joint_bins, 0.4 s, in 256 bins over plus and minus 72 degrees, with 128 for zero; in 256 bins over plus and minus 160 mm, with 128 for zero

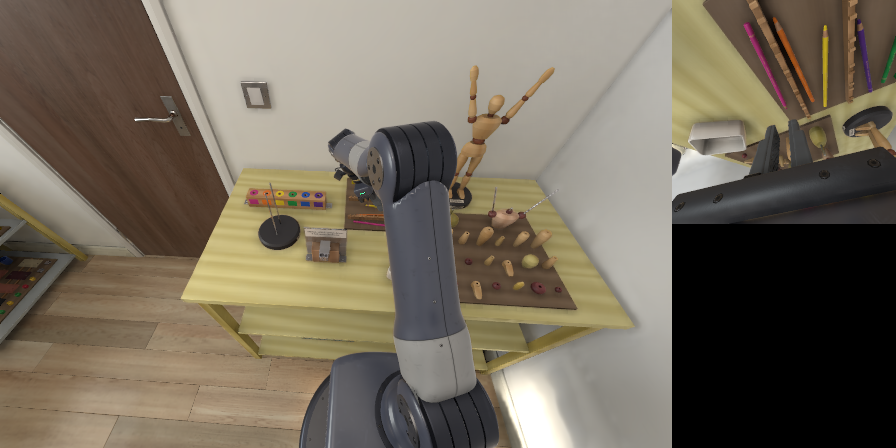R joints -19 49 64 -29 83 -55, 571 57 108, -6 -53 -84, 99 -15 2, 15. Torso joints 441. Base. Head 4 50. Camera 18 159 662, 64 4 -77, 7 -100 0

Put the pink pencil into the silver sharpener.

129 135 132 124 119 130 34 128 128 128 128 128 128
